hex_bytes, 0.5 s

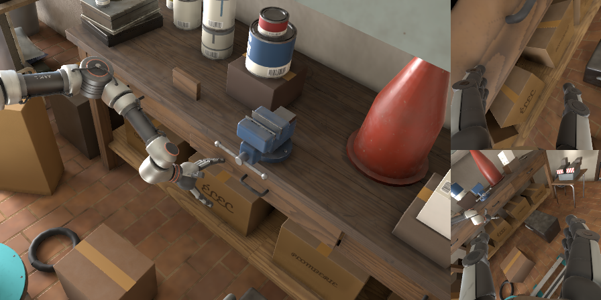R -459 885 266, 87 37 32, 16 41 -90, 126, tips 0 -75 145, 23 74 147, 0 74 147, -23 74 147. L 34 1144 924, 79 55 26, -13 58 -81, 126, tips 0 76 145, 23 -75 147, 0 -75 146, -23 -75 146. Camera 1138, 5 73 68, 100 -7 0

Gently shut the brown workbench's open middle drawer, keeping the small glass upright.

8008017FF8008008000008008008008008008008008008008008008008007848808167FC80800080080080080080080080081080780081B813
